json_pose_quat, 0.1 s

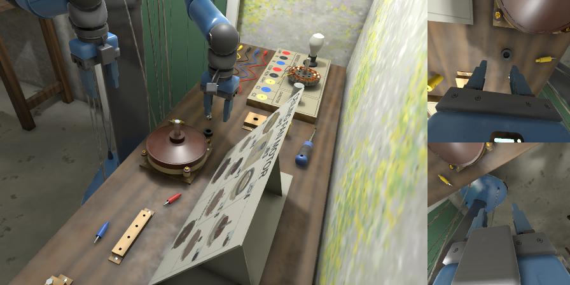R 298 -109 989, 0 0 -100, 50 -87 0, 55. L 341 190 877, 0 1 -100, -76 -65 -1, 50. Base. Camera 997 -141 1395, -68 34 -65, 39 92 8
{"right": {"position": [0.298, -0.109, 0.989], "rotation": [0.001, -0.967, -0.256, 0.001], "gripper": 0.055}, "left": {"position": [0.341, 0.190, 0.877], "rotation": [0.006, -0.909, 0.418, 0.001], "gripper": 0.050}, "base": [0.000, 0.000, 0.000]}

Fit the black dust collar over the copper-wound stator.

{"left": {"position": [0.335, 0.171, 0.868], "rotation": [0.002, -0.909, 0.417, 0.000]}}
